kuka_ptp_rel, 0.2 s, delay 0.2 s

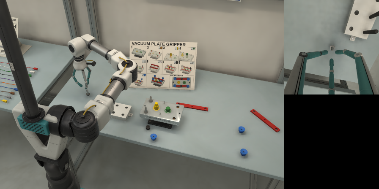R joints 95 11 -87 78 -89 93 82, 538 92 82, 0 0 -100, -96 27 0, 29, tips 0 -21 199, 18 11 199, -18 10 200. Torso joints 307. Base. Camera -611 -688 1246, 69 24 -68, 31 -95 -2

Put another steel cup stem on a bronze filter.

PTP_REL {A1 -0.33, A2 1.19, A3 -0.39, A4 1.28, A5 -0.52, A6 -0.24, A7 0.03}
GRIP(29.6)
